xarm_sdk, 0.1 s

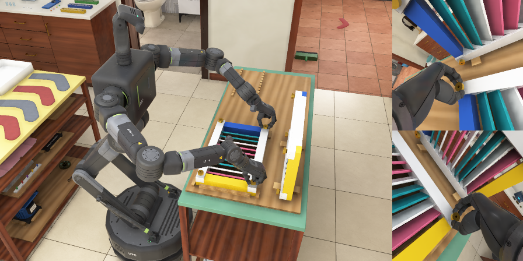R 611 -189 79, 0 0 -100, 91 42 0, 17, tips 15 31 124, 24 63 125, 6 63 125, -10 40 60, -21 39 54. L 610 192 79, 0 0 -100, -95 -31 0, 17, tips 16 -30 124, 24 -62 125, 6 -63 125, -10 -40 60, -21 -41 54. Base. Camera 703 -1222 1171, -24 74 -63, 96 28 -3
right.set_servo_cartesian([610.8, -188.7, 79.4, -179.9, 0.1, 114.9])
right.set_gripper_position(154)
right.move_thumb(14.6, 30.9, 123.9)
right.move_index(24.1, 63.4, 125.3)
right.move_middle(6.3, 63.2, 125.0)
right.move_ring(-9.6, 39.6, 59.7)
right.move_little(-20.9, 39.2, 53.7)
left.set_servo_cartesian([610.0, 192.2, 78.8, -179.9, 0.0, -71.8])
left.set_gripper_position(155)
left.move_thumb(15.8, -30.2, 123.9)
left.move_index(24.0, -62.5, 125.2)
left.move_middle(5.8, -63.0, 124.9)
left.move_ring(-9.6, -40.0, 59.6)
left.move_little(-21.3, -40.6, 53.8)
base.move(0.0, 0.0, 0.0)

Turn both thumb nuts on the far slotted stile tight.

right.set_servo_cartesian([612.0, -188.8, 80.0, -179.9, 0.1, 94.4])
right.set_gripper_position(22)
right.move_thumb(17.6, 45.9, 118.9)
right.move_index(22.3, 54.1, 122.1)
right.move_middle(5.4, 55.1, 121.8)
right.move_ring(-9.7, 39.7, 58.3)
right.move_little(-20.9, 40.2, 51.7)
left.set_servo_cartesian([610.5, 193.0, 79.5, -180.0, 0.0, -91.8])
left.set_gripper_position(27)
left.move_thumb(15.9, -46.2, 118.9)
left.move_index(22.4, -53.7, 122.2)
left.move_middle(6.3, -54.2, 120.9)
left.move_ring(-9.7, -41.0, 57.5)
left.move_little(-21.3, -41.6, 51.8)
base.move(0.0, 0.1, 0.0)
